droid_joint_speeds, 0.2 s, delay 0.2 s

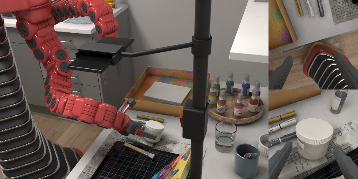R joints 55 13 25 16 88 -35 110, 394 -614 63, 72 17 -68, 21 -98 -2, 80. L joints -37 38 -19 -1 14 -34 -163, 359 -370 198, 0 0 -100, -85 -53 0, 80. Torso joints 618. Camera -5 -1522 849, 32 80 -51, 91 -41 -7

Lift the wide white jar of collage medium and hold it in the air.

[-0.07, -0.01, -0.03, -0.01, -0.08, 0.04, -0.02, 0.00, 0.00, 0.00, 0.00, 0.00, 0.00, 0.00, 0.00, 0.00, 0.000]
